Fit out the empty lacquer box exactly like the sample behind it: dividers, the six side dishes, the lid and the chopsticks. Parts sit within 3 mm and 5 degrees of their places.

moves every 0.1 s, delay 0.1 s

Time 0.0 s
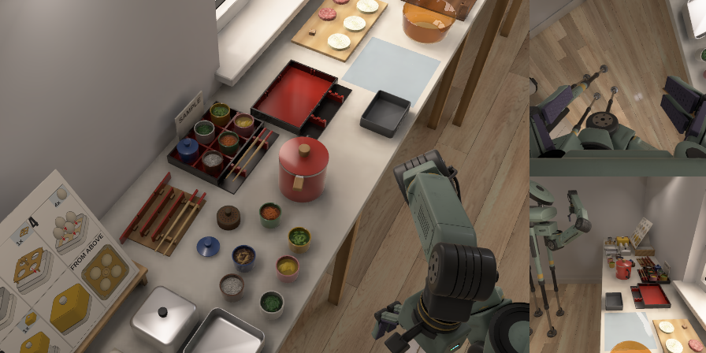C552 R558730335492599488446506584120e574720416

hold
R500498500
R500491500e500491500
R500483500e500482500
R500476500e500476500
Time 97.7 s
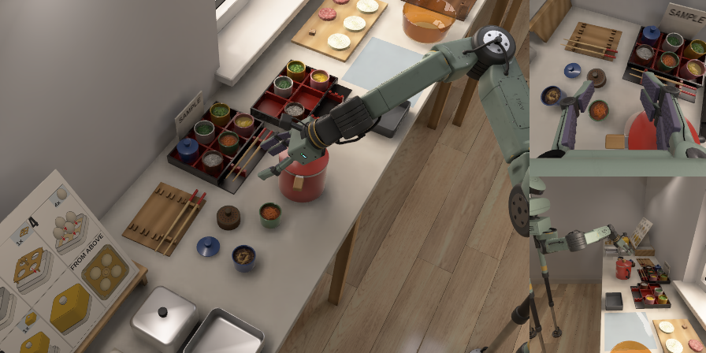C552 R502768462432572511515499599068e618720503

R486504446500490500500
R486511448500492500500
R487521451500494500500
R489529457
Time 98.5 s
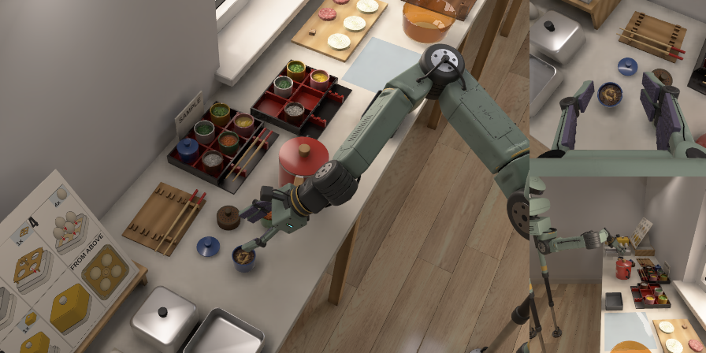C552 R493785427431572501502500600068e592729494

R499515495
R500505498
R500502500
hold
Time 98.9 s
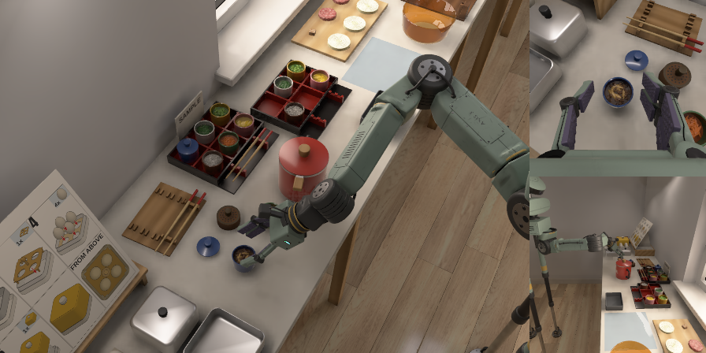C552 R492791425431572501501500600068e590732493

hold
hold
R497504500
R494508501e497503499
R493513501e496506499
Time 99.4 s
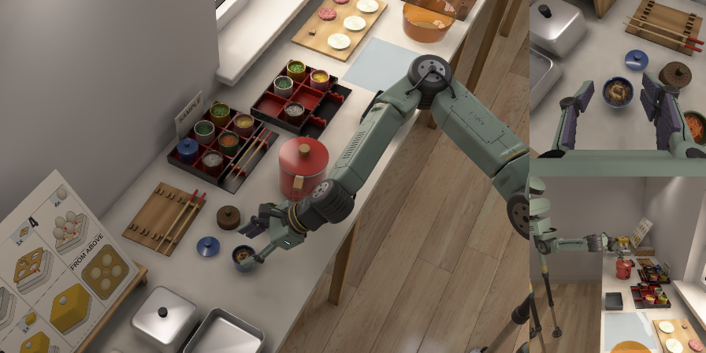C552 R492792425431572501501500600068e590732493

R495514500e496508499
R497515499e497509500
R499512500e499507501
R500507500e500504501
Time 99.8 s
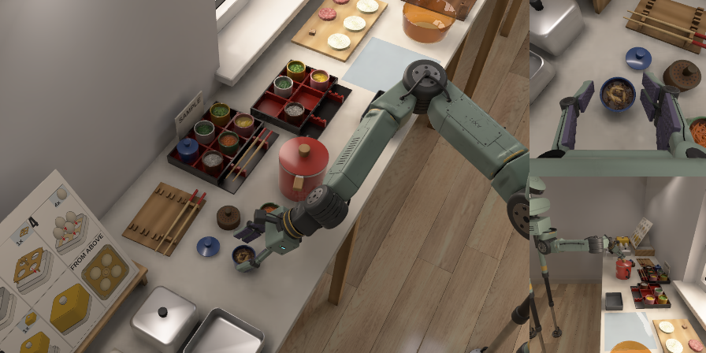C552 R490798425431572501501500600068e588736493

Re500500500
R500500500
R500499500500500500477
hold
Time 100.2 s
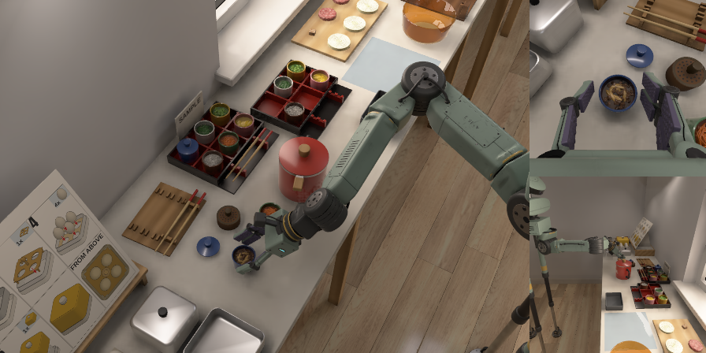C552 R490799425431572501501500600069e588736492

R500500500
hold
hold
hold
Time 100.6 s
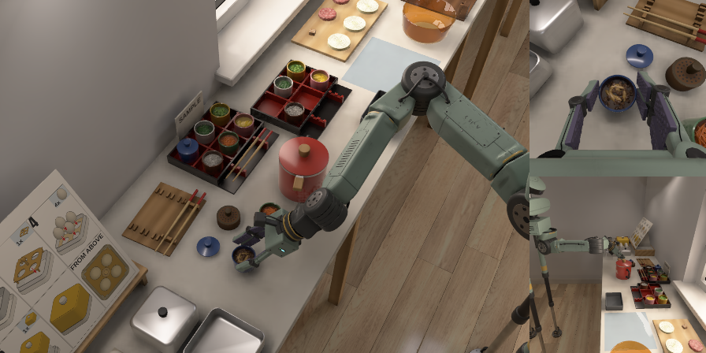C552 R490799425431572501501500600053e588736492

hold
hold
R500493502
R500484504
R501470508
